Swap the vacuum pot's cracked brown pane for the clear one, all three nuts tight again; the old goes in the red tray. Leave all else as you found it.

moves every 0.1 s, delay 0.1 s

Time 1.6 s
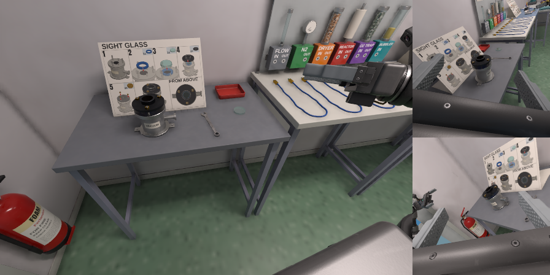C543 R552540344415507552550541576110e653547261 L382542327577507564556542428110e344575233

hold
L506501503500502499500
L515502507500505498500
L527502513499508496500
L536502517499510495500
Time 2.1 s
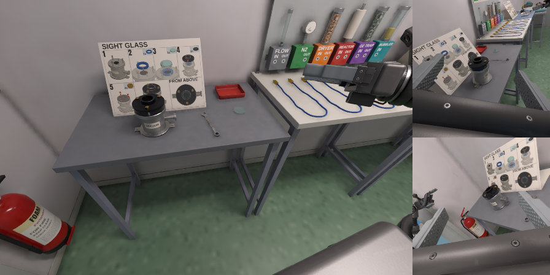C543 R552540344415507552550541576110e653547261 L388542329580505559552541425110e346577238

L542502518499512495500
L545502516500513495500
L546501514500513495500
L545500512500513496500
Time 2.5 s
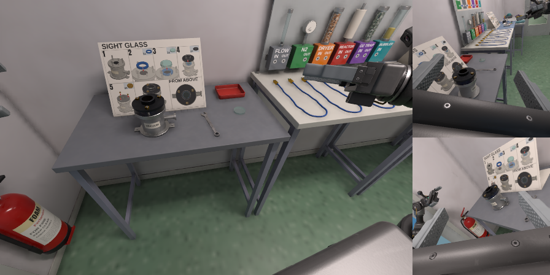C543 R552540344415507552550541576110e653547261 L405543335589500545542537417110e351580251

L539499509499511497500
L531499507499509498500
L518499503500505498500
L508500501
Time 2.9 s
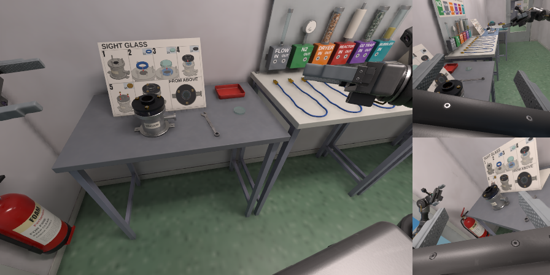C543 R552540344415507552550541576110e653547261 L417543338594497533532535412110e356581261

hold
hold
hold
L501499500
R500496500e500496500 L500496500e502497503
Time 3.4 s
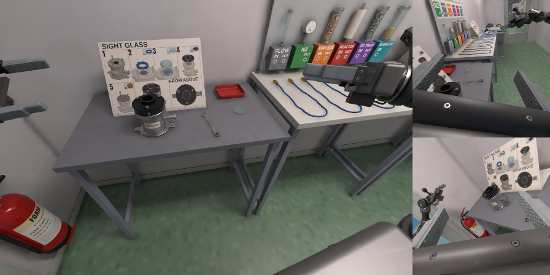C543 R552540344415507552550541576110e653547261 L418543338594496533532535412110e356581261

R500490500e500491500 L500490500e502491503
R500484500e500484500 L500484500e501484502
R500479499e500479500 L500479499e500478500
R500473499e500475500 L500473499e500474501
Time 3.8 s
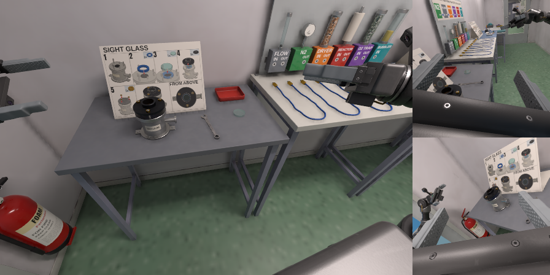C543 R552540344415507552550541576110e653547261 L418543339594496533532535412110e357582262

R500468499e500473501 L500468499e500470502
R500469500e500473501 L500469500e500471502
R500474500e500474501 L500473500e500473501
R500475500e500475500 L500475500e500474500
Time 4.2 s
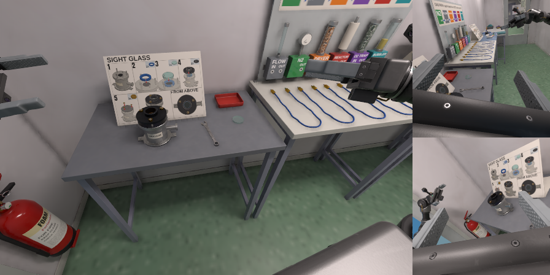C543 R552538344415507552550541576110e653547261 L418541338594496533532535412110e356581263

R500475500e500475500 L500476500e500475500
R500474500e500474500 L500474500e500474500
R500475500e500474500 L500475500e500474500
R500476500e500475500 L500475500e500474500
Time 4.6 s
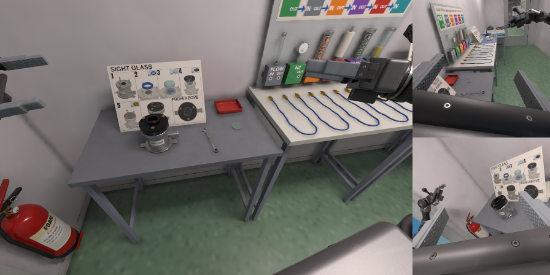C543 R552538344415507552550541576110e653547261 L418541339594496533532535412110e356581263

R500476500e500475500 L500476500e500475500
R500475500e500475500 L500476500e500475500
R500474500e500475500 L500475499e500474500
R500476500e500475500 L500476499e500475500
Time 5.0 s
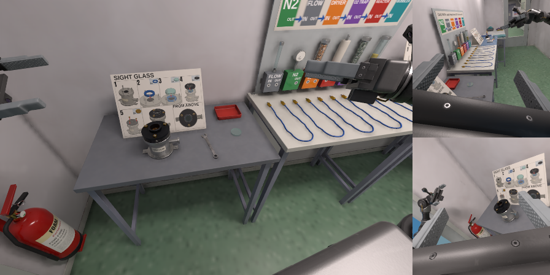C543 R552539344415507552550541576110e653547261 L418541338594496533532535412110e356581262

R500480500e500475499 L500479500e500477499
R500485500e500479499 L500485500e500482499
R500492500 L500492500
hold
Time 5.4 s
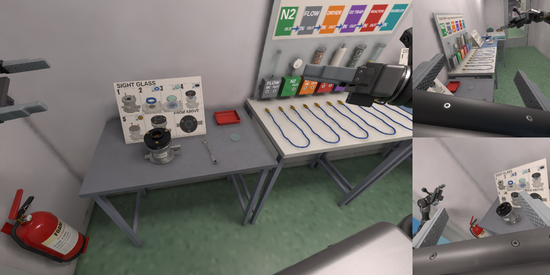C543 R552541344415507552550541576110e653547261 L418543338594496533532535412110e356582262

hold
R500499500 B501500502
B510500512
B524501529
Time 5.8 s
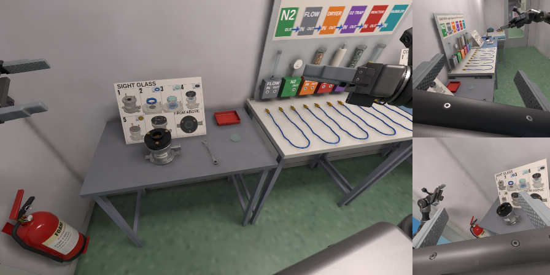C543 R552540344415507552550541576110e653547260 L418542339594496533532535412110e356582264

R496500504 L496502503 B538502546
R493502508 B547502557
L494503505 B551503561
L498500500 B548503559
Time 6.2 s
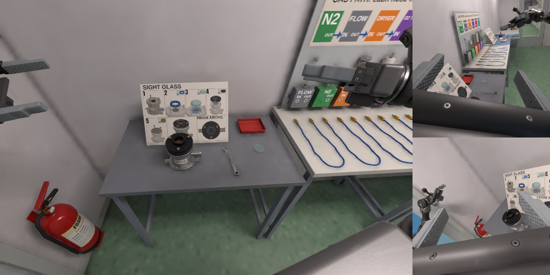C543 R551541344415507552550541576110e653547260 L418543338594496533532534412110e357582261

B539502547
B526501530
B511500513
R505499495 L505497497
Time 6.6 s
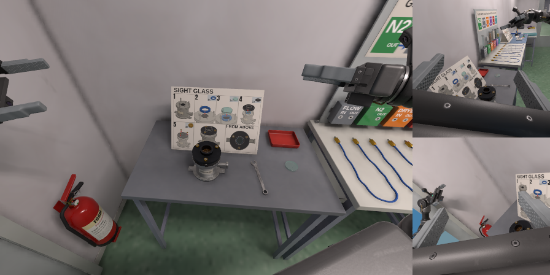C543 R552541344415507552550541576110e654547261 L418543338594496533532534412110e357582261

hold
R502499498
hold
hold
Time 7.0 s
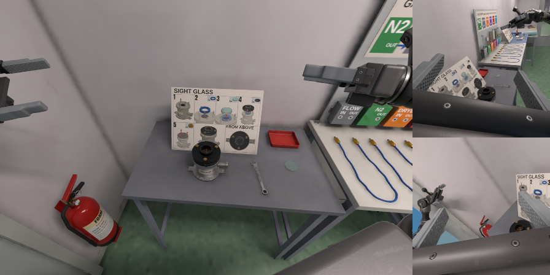C543 R552540344415507552550541576110e653547261 L418543338594496533532535412110e356582262

hold
hold
hold
hold
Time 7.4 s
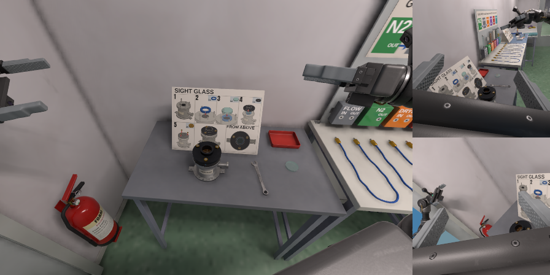C543 R552540344415507552550541576110e653547261 L418543338594496533532535412110e356582262

hold
hold
R499501501499500500500
R498504503497500501500
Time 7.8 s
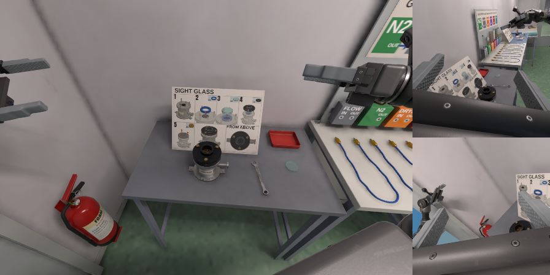C543 R552540344415507552550541576110e653547261 L418543338594496533532535412110e357582262

R495508507495499502500e501506513
R492513511492498502500e500511522
R488517515489498502500e499513530
R483521517486498502500e497512537
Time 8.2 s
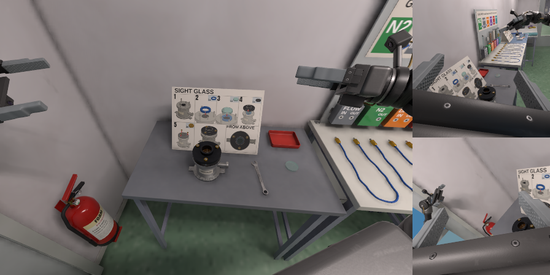C543 R549545348414510549547550573110e653550269 L418543338594496533532535412110e357582262

R478526518484497502500e494512543
R472530518482496501500e490511550
R466534518481496499500e485509555
R461538517480496496500
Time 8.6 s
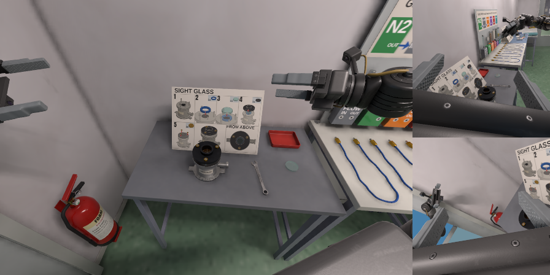C543 R538556355411519542543567561110e649555288 L418543338594496533532535412110e356582262

R458541514479496493500
R455542511479496490500e468497563 Le500500499
R455543507481497487500e462491562
R457543505483498484500e457483559
